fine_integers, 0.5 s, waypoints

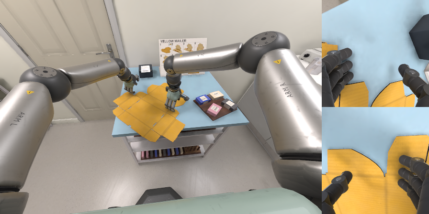R 637 -153 30, 15 -14 -98, -72 66 -21, 79, tips 0 -49 145, 23 47 146, 0 47 146, -23 47 146. L 845 125 47, 60 -9 -80, 63 -57 53, 79, tips 0 49 145, 23 -47 147, 0 -47 147, -23 -46 147. Base. Head -6 47. Camera 135 -8 550, 68 -7 -73, -10 -99 0
63662,-15273,3020,-12250,27881,-2965,7870,0,-4934,14489,2303,4716,14636,0,4706,14634,-2303,4703,14630,84515,12469,4739,23918,12019,7337,7868,0,4940,14473,2303,-4698,14688,0,-4698,14688,-2303,-4613,14669,0,0,0,-1011,8192

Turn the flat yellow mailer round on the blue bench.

63740,-15217,2769,-12496,27771,-2944,7903,0,-4881,14529,2303,4754,14637,0,4754,14637,-2303,4754,14637,83046,12912,4481,23934,12120,7470,7816,0,5005,14562,2303,-4736,14687,0,-4736,14687,-2303,-4948,14661,1,3,0,-1014,8193
